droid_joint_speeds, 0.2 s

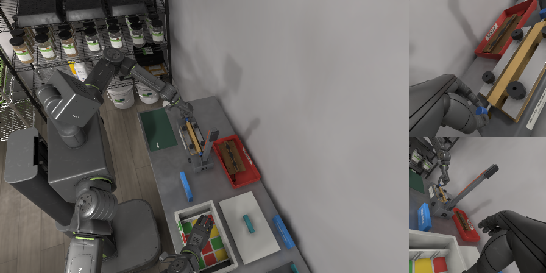R joints 119 118 -120 125 124 -47 -55, 365 -339 1042, 31 33 -89, 61 65 45, 81, tips 13 -11 103, 18 89 104, 3 89 105, -11 90 102, -24 88 86. L joints 97 66 -117 110 62 -37 38, 520 266 935, 0 0 -100, -93 36 0, 4, tips 13 -28 104, 13 -50 105, 6 -38 53, -8 -36 47, -18 -35 43. Torso joints 755. Base. Camera 232 -575 1978, 26 54 -80, 93 -35 7

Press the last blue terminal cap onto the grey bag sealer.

[0.00, 0.00, 0.00, 0.00, 0.00, 0.00, 0.00, 0.00, 0.000, 0.000, 0.000, 0.000, 0.000, 0.000, 0.000, 0.000, 0.000, 0.000, 0.000, 0.000, 0.000, 0.000, 0.000, 0.00, 0.00, 0.00, 0.00, 0.00, 0.00, 0.00, 1.00, 0.000, 0.022, 0.009, -0.003, -0.017, 0.006, 0.000, 0.000, 0.000, 0.000, 0.000, 0.000, 0.000, 0.000, 0.000, 0.000, 0.000, 0.000, 0.00]
